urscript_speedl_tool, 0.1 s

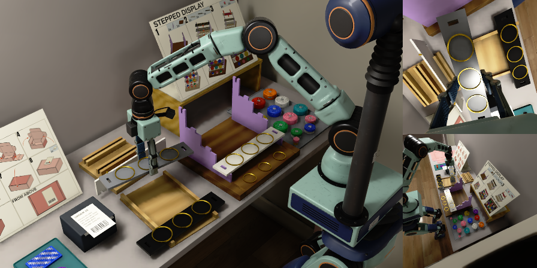R -176 1070 1258, 0 100 0, 56 0 -83, 60. Base. Camera 1206, -1 61 79, 100 1 0

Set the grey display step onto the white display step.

speedl(in_tool([0.141, 0.005, -0.178, 0.02, -0.01, -0.08]), a=5)
rq_move(163)
set_base([0.000, 0.000, 0.00])
